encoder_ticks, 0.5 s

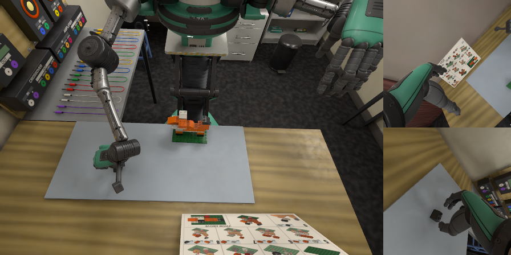R joints 66 26 -78 55 42 -103 112, 541 -301 74, -21 -1 -98, 4 -100 0, 43, tips 16 18 124, 24 76 125, 7 76 125, -10 40 66, -22 39 60. L joints 80 61 -37 109 79 -99 25, 458 261 486, 0 0 -100, -97 25 0, 96, tips 15 12 123, 21 -106 124, 4 -106 125, -13 -107 122, -28 -104 102. Torso joints 345. Base. Camera 773 -18 739, -53 1 -85, -3 100 3
2799,2342,1164,2669,2526,875,3320,43,16,18,124,24,76,125,7,76,125,-10,40,66,-22,39,60,2963,2738,1623,3288,2952,918,2338,96,15,12,123,21,-106,124,4,-106,125,-13,-107,122,-28,-104,102,345,0,0,2048

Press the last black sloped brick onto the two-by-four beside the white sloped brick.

2770,2326,1158,2632,2509,914,3327,43,16,17,124,24,75,125,7,76,125,-10,41,65,-21,39,60,2963,2737,1623,3287,2952,918,2337,96,15,12,123,21,-106,124,4,-106,125,-13,-107,122,-28,-104,102,345,0,0,2048
